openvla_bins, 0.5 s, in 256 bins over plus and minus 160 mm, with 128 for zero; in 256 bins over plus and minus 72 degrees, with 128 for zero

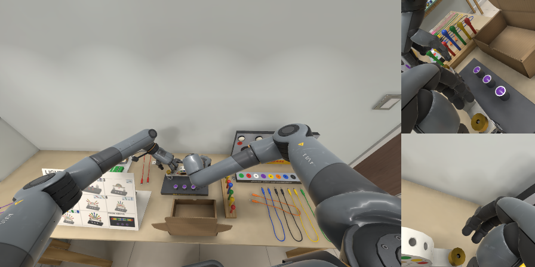R 4 201 742, -1 75 67, 49 -58 65, 48, tips 17 14 124, 26 79 124, 6 79 125, -13 41 66. L -185 199 747, 1 74 67, -98 -14 17, 48, tips 17 -14 124, 26 -79 125, 6 -79 124, -13 -40 67. Base. Camera 782, 0 -74 -67

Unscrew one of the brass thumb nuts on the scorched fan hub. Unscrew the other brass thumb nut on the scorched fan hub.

129 128 128 128 129 129 128 128 128 128 128 128 128 128 128 128 128 128 128 129 128 128 128 129 128 129 128 128 128 128 128 128 128 128 128 128 128 128 128 128 128
